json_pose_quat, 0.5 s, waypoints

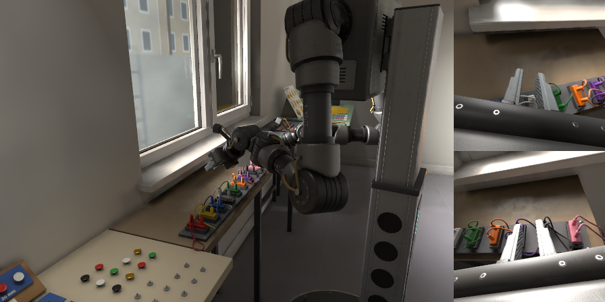R 412 -98 867, 82 33 -47, 38 -93 1, 22. L 432 197 889, 78 -13 -62, -17 -99 0, 22. Base. Camera -219 994 1235, 57 -78 -27, -81 -59 -2
{"right": {"position": [0.412, -0.098, 0.867], "rotation": [0.095, -0.842, -0.168, -0.504], "gripper": 0.022}, "left": {"position": [0.432, 0.197, 0.889], "rotation": [0.034, 0.896, -0.076, 0.436], "gripper": 0.022}, "base": [0.000, 0.000, 0.000]}

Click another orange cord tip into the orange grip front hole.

{"right": {"position": [0.431, -0.195, 0.888], "rotation": [0.039, -0.894, -0.080, -0.440]}}
